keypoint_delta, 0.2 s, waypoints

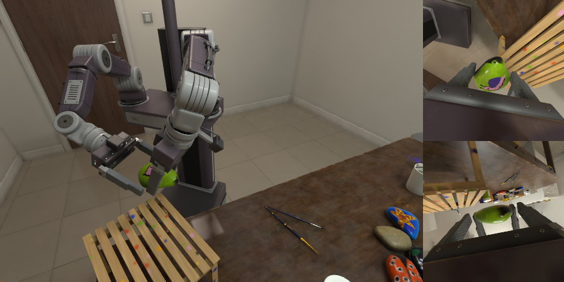R -165 373 422, 86 38 -35, 38 0 93, 110. L -138 374 411, -40 90 16, -38 0 -93, 82. Camera 1313, -2 55 84, 100 4 0

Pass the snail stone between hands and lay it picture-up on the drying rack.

R500500500515500538485500464 L501499500502499510495499491
